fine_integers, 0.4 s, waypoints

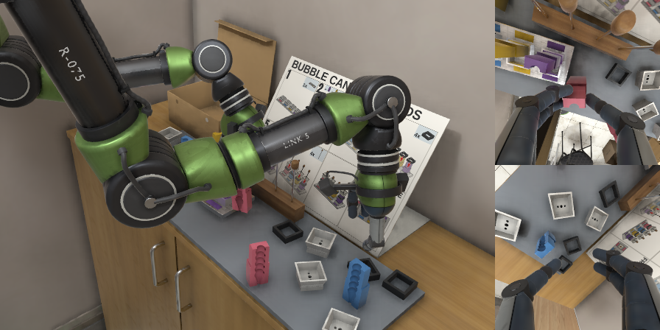R 491 -460 149, 28 16 -95, 66 69 31, 46, tips 0 -32 146, 12 31 147, -12 31 147. L 493 -185 127, 1 0 -100, 12 -99 1, 22, tips 0 19 144, 12 -15 145, -12 -24 147. Base. Camera -136 -716 678, 65 54 -54, 65 -76 3
49132,-45998,14899,11087,26982,3807,4616,0,-3240,14592,1152,3056,14672,-1151,3117,14680,49306,-18517,12697,31308,1837,129,2154,0,1893,14378,1152,-1495,14519,-1151,-2447,14696,0,0,0

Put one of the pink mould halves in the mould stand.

45488,-48095,13467,3554,31289,122,4577,0,-3238,14596,1151,3060,14667,-1151,3123,14674,42502,-7740,14160,31376,815,-53,867,0,1693,14378,1151,-1779,14606,-1151,-1450,14397,3,-4,1
